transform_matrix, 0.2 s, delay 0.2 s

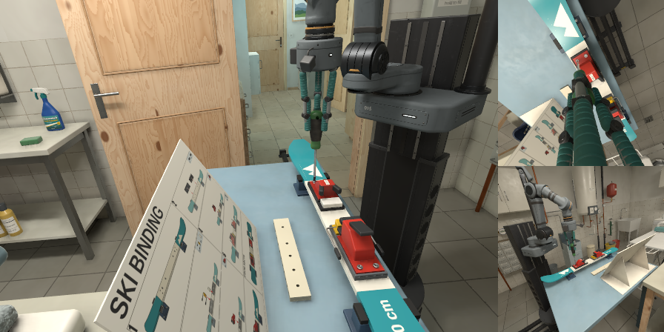R 437 11 240, -1 -1 -100, -94 34 1, 31. Base. Camera 960 476 471, -49 -75 -45, -81 58 -7
matrix: -0.343 -0.939 -0.013 0.437 -0.939 0.343 -0.006 0.011 0.010 0.010 -1.000 0.240; gripper: 0.031
base: 0.000 0.000 0.000

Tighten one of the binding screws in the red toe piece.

matrix: -0.903 -0.431 -0.010 0.436 -0.431 0.903 -0.002 0.010 0.010 0.002 -1.000 0.239; gripper: 0.016
